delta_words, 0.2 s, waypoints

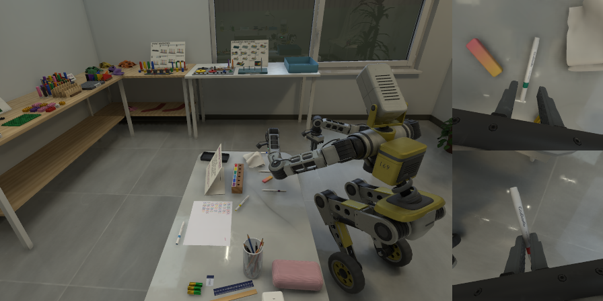R 555 866 1525, 0 100 0, -44 0 90, 10. L 247 856 1352, 0 100 0, 13 0 99, 33. Base. Camera 919, -2 49 87, 100 4 0

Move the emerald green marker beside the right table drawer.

R right 0 close 10 L right 1 down 22 tipaway 0 B500500500
